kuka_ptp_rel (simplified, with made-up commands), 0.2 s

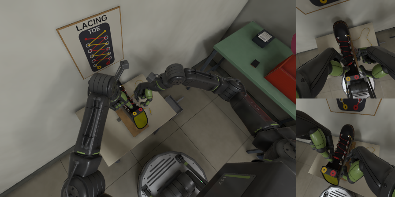R joints 63 32 -56 99 70 -76 74, 502 -29 179, -32 58 -75, 93 1 -38, 6, tips 18 32 107, 18 62 108, 7 43 74, -10 40 66, -21 39 60. L joints 77 16 -60 72 77 -102 73, 512 20 204, -57 -38 -73, -73 -16 66, 0, tips 15 -41 124, 17 -52 126, 7 -44 67, -10 -41 60, -21 -40 54. Torso joints 236. Base. Camera 314 154 800, 27 -34 -90, -62 -78 11

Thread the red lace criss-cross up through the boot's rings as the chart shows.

R: PTP_REL {A1 0.27, A2 -0.99, A3 -0.09, A4 -1.34, A5 1.01, A6 -0.63, A7 -0.35}
R: GRIP(5.7)
L: PTP_REL {A1 -3.28, A2 2.20, A3 3.60, A4 0.44, A5 3.40, A6 2.69, A7 -2.54}
